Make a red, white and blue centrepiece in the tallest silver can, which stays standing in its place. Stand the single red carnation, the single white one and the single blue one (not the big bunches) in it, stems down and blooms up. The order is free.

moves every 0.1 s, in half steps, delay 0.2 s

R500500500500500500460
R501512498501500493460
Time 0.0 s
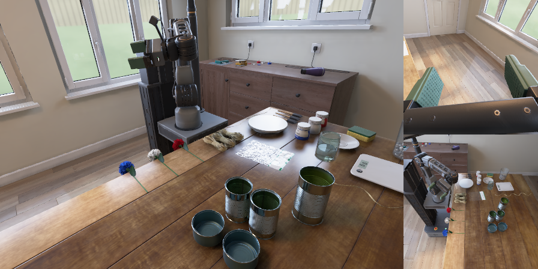C528 R435526451401507490488462592094e471510538

R504532495502498480460
R504544493501498469500
R504546493500500463460
R504546495497502460460
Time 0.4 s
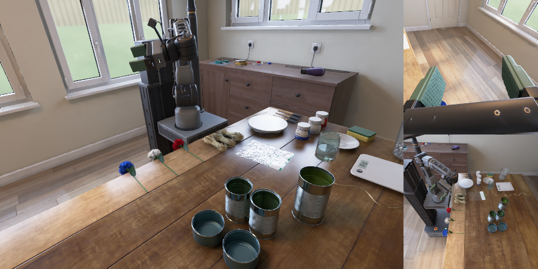C528 R436530450402516489484463592082e471510538

R505548497496504459462
R505548497495504461500
R507546495495504461500
R505546497495506461500
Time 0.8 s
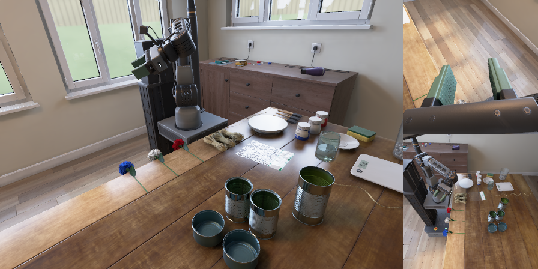C528 R437540449410543490476471593046e472510538

R505546497493510462500
R505546497493510462500
R505544497493510462500
R507542498492512464500
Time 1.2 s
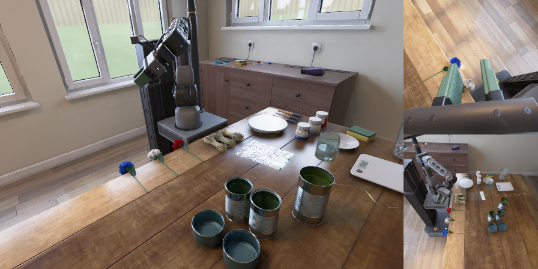C528 R438550448425566492475483595030e473510537

R507542498491514465500
R507542498491516465500
R505542497489516464500
R507542495491516465500
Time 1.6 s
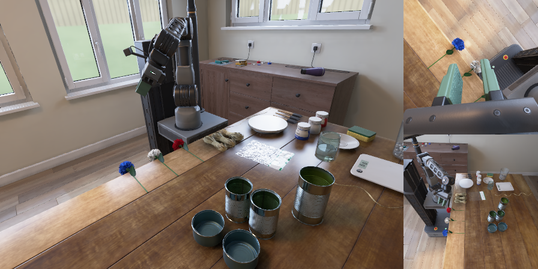C528 R439559448444583493481495598030e474510535

R507540498491518465500
R507540498489520467500
R508540497488520468500
R507538495489520470500
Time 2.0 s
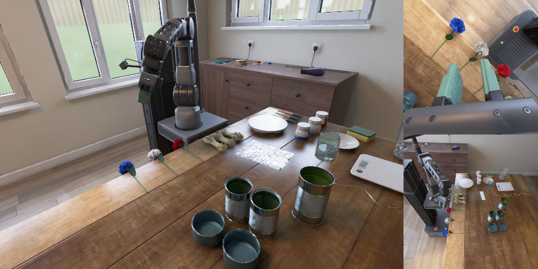C528 R441568447467594493494506600030e475509533

R505538497489522470500
R505538497489524470500
R507536495489524470500
R507536495491524471500
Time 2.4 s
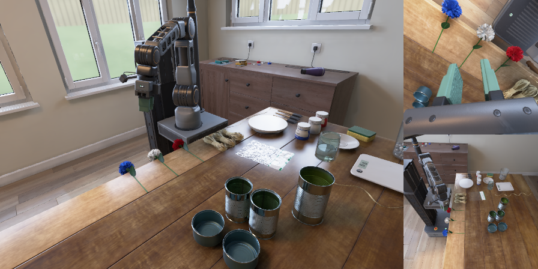C528 R442577446487598488513513598030e475509531

R505534497490526472500
R505534497491526474500
R504534495491526474500
R505536494493528472500
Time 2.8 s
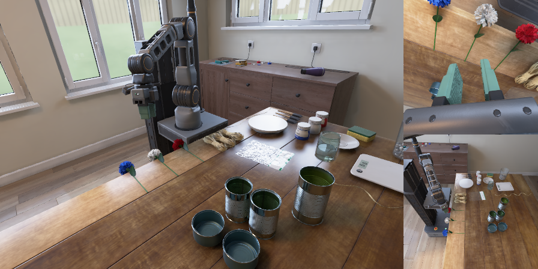C528 R444584446505598482534516593030e475509528

R505534494491530474500
R505534497493530475500
R505534497493530475500
R504532495494528476500
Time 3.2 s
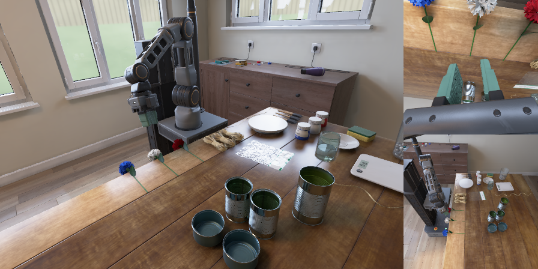C528 R445591444519594473555512582030e473509525

R502530494496526480500
R504530495497524482500
R504530495499522483500
R503522497501514490500
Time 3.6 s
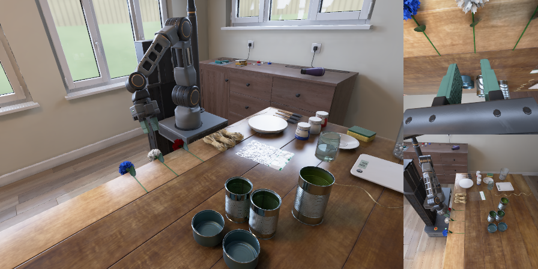C528 R445598443528589465572505569030e471509522

hold
hold
R500500500500500500500
R500500500500500500490
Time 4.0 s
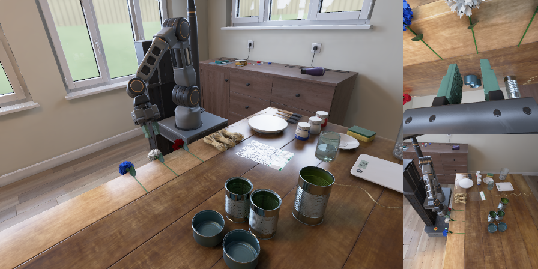C528 R446602443530588462578500563030e469509519

R508516494
R520542483
R529564473500498500500
R533574468
R531574471
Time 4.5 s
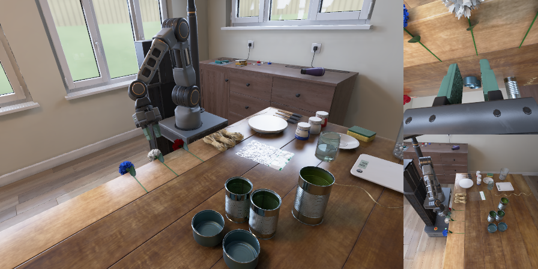C528 R448606441530588463578500563024e468510516

R525568477500498500500
R520556483
R513546488
R508534491
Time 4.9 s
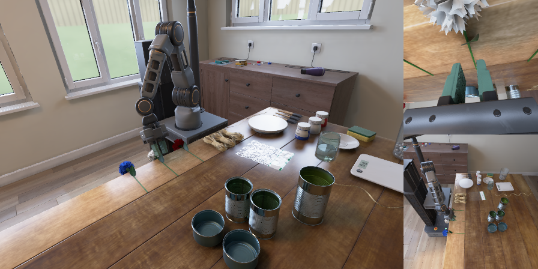C528 R454621435531588463577500564020e463513503

R505522494
R503512497
hold
hold
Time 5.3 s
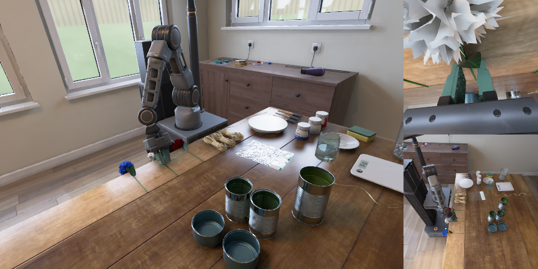C528 R456629433531588463577500564020e461516496

hold
R500502500500500500486
hold
hold
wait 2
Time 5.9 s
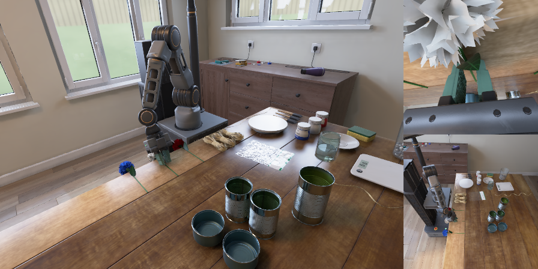C528 R457629433531588463577499564014e461516496

hold
R498500496
R494490500
R493474505
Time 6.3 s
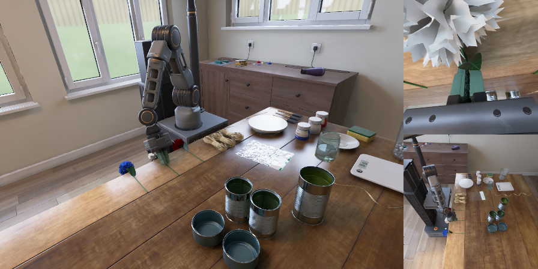C528 R457629433531588463577499564004e461516496

R495454509495496503500
R498442506492492506500
R507440501489484512500
R517440493487476515500
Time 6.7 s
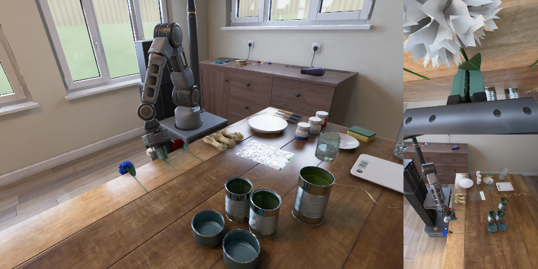C528 R455622434530587462576502565003e462514501

R526446488485472517500
R530452487487470518500
R534458485487468518500
R539460483488466516500
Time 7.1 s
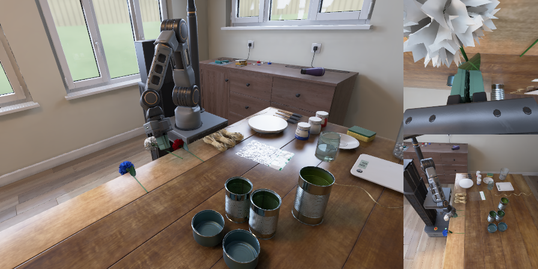C528 R459610433528587459562517576003e468510511

R540462482491468516500
R540464482490468518500
R543466482488468516500
R543466482490466515500
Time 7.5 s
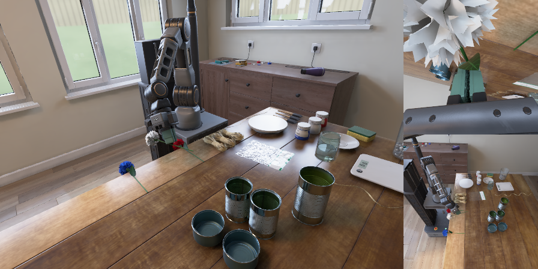C528 R467602429526587458540530587003e471509517

R544468480491466516500
R547470480491468516500
R548470478490468518500
R548470478490468518500
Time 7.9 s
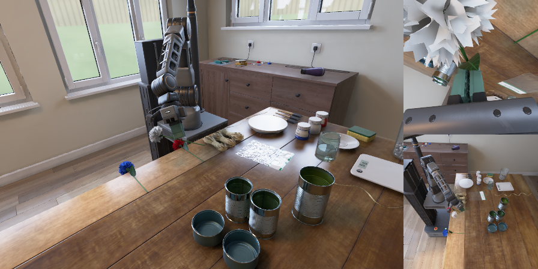C528 R476595425526587458513539591003e472509519

R548472478490468518500
R548472478488468516500
R550474477488468516500
R552474477490468518500
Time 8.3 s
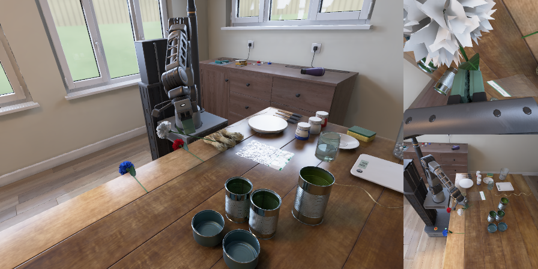C528 R486589421524587458486546588003e473509518

R554474475490468518500
R555474474490468518500
R555474474487468518500
R556474472487470518500
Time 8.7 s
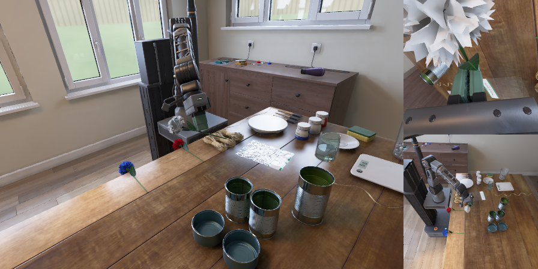C528 R497584415523587457460549578003e475510516

R556474472487470518500
R558476471486470519500
R560476471486470519500
R563476470486472519500
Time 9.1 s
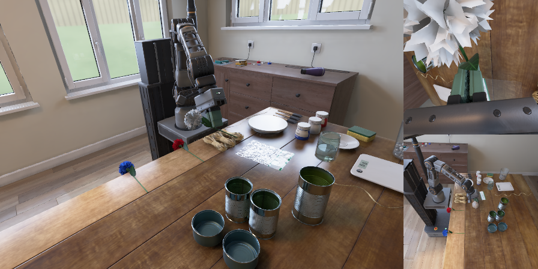C528 R509578409521586454437548561003e477510511

R563476468484472521500
R563476468483472520500
R564476466483474520500
R567476466482474521500
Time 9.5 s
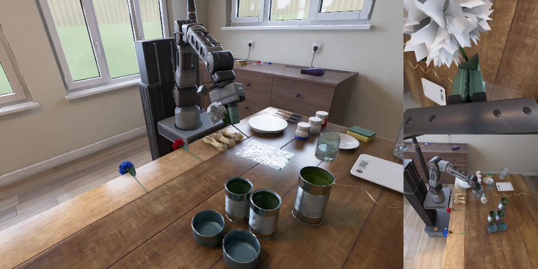C528 R522573403518584449419542541003e481512505

R569478464482474521500
R570478463480476520500
R571478461479476521500
R572480460477476523500
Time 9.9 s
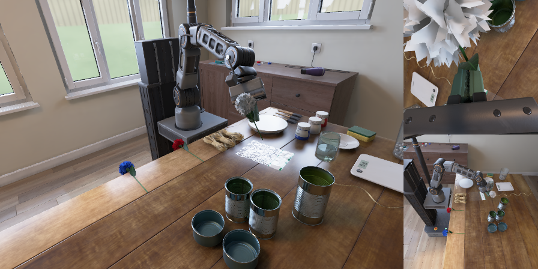C528 R537568395516580442408533519003e488515499

R574482458476478521500
R576482455477480520500
R576484455474480520500
R575488454474482520500
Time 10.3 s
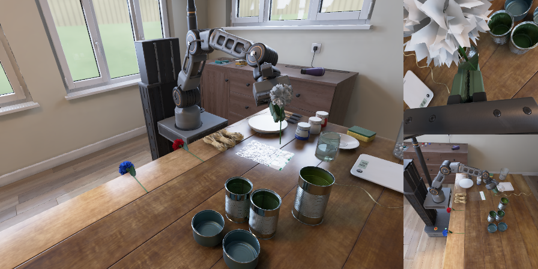C528 R552564386514572432402518499003e496521491

R569494454476486519500
R562500456478488516500
R550512458481492513500
R534518464485496508500
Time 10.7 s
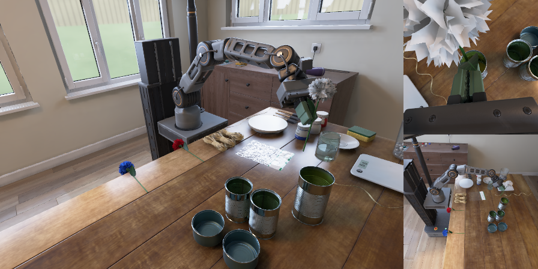C528 R567562376513561422401502485003e507531483

R518516476492498503500
hold
hold
hold
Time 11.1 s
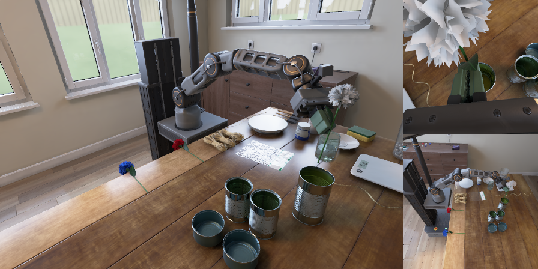C528 R574565370513555418402496482003e514541477

R495522488503500503500
R490546478508500507500
R490570472511500509500
R491576476511500509500
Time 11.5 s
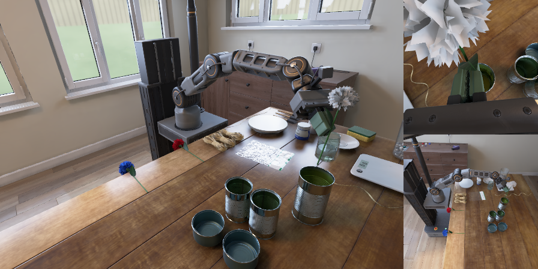C528 R573568369512557418402495482003e514542476

R495578482511500509500
R498574487511500509500
R499566492509500508500
R500554494508500507500
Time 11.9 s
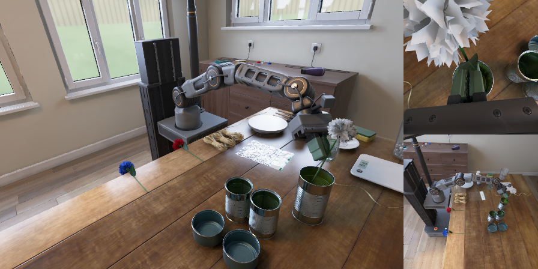C528 R571584364508564423402489481003e516551470

R498542496506500505500
R500532497505500504524
R500518500
R500506500
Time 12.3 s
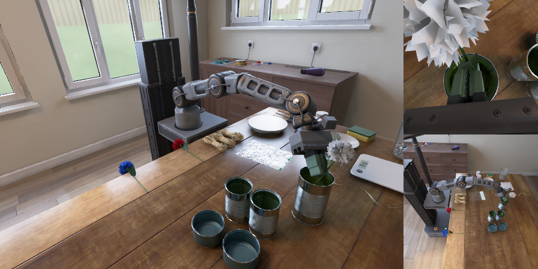C528 R571594363505568427403486480003e518559467

hold
R500500500
hold
hold
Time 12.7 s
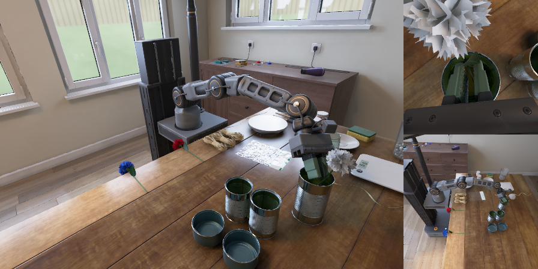C528 R571596363505568427403486480017e518560467

hold
hold
hold
hold
